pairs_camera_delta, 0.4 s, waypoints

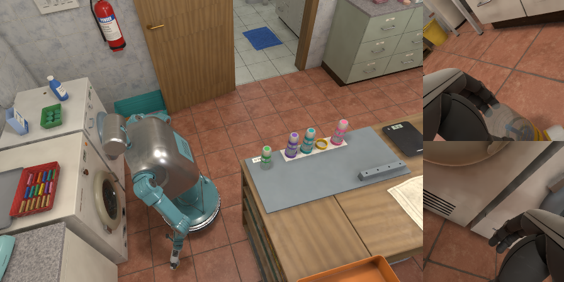R -530 244 2127, 10 64 76, -99 -1 14, 60, tips 15 9 124, 21 84 126, 4 84 125. L -246 809 1786, -1 63 78, 17 -77 62, 44, tips 15 -17 124, 21 -76 125, 4 -75 125. Base. Camera 2063, -9 -64 -76

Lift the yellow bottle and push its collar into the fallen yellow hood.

R: position x=+0 y=+0 z=+0 grip=-1 thumb thumb_x=+0 thumb_y=+0 thumb_z=+0 index index_x=+0 index_y=+0 index_z=+0 middle middle_x=+0 middle_y=+0 middle_z=+0 | L: position x=+1 y=+13 z=+16 rotation rx=+0.1 ry=-0.5 rz=+0.0 grip=-15 thumb thumb_x=+1 thumb_y=-22 thumb_z=-5 index index_x=+0 index_y=+15 index_z=-3 middle middle_x=+1 middle_y=+8 middle_z=-2
